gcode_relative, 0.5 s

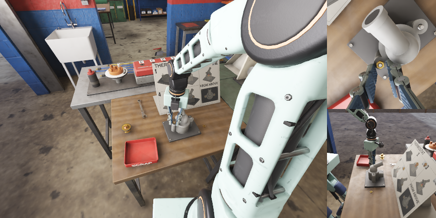R 416 73 958, 0 0 -100, -23 -97 0, 21. Base. Camera 1 134 1459, 71 -1 -71, -2 -100 0

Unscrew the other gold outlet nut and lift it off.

G91 G1 X2.9 Y3.7 Z-0.2 A0.0 B-0.1 C-37.2 S21.4
